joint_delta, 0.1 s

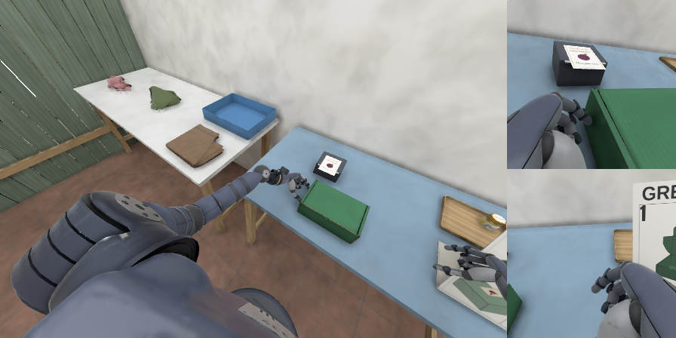R joints 2 38 7 103 58 -57 32, 544 -331 141, 20 61 -77, 95 -32 0, 47, tips 15 4 124, 15 89 125, 6 43 75, -10 40 66, -21 39 60. L joints 19 22 -22 79 69 -43 11, 588 105 48, -3 -77 -64, -100 4 -1, 44, tips 15 -6 124, 15 -88 126, 6 -44 74, -10 -40 66, -21 -39 60. Torso joints 765. Base. Head 35 48. Camera 115 45 675, 55 38 -74, 57 -82 0

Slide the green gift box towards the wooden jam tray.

R500500500499501500499501t500500500i500500500m500500500r500500500l500500500 L509471478499460507527482t501487500i501513500m500500497r500500497l500500497 B500500500
